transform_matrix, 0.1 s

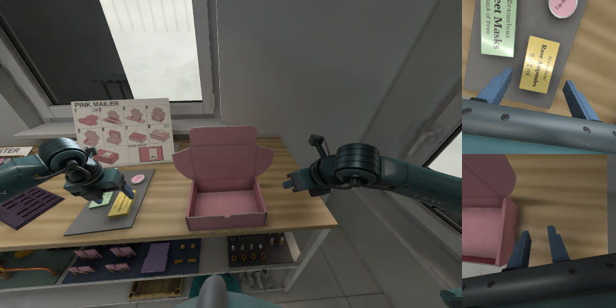R 431 -223 860, 57 15 -81, 24 -97 -1, 28. L 470 328 812, 26 3 -97, 11 -99 0, 82. Base. Camera 117 -8 1204, 81 -7 -58, -9 -100 0
right matrix: 0.789 0.239 0.566 0.431 0.188 -0.971 0.147 -0.223 0.585 -0.009 -0.811 0.860; gripper: 0.028
left matrix: 0.960 0.110 0.259 0.470 0.106 -0.994 0.031 0.328 0.260 -0.002 -0.965 0.812; gripper: 0.082
base: 0.000 0.000 0.000

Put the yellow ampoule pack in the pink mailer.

right matrix: 0.789 0.239 0.566 0.431 0.189 -0.971 0.147 -0.223 0.585 -0.009 -0.811 0.860
left matrix: 0.961 0.095 0.261 0.471 0.091 -0.995 0.026 0.331 0.262 -0.001 -0.965 0.773
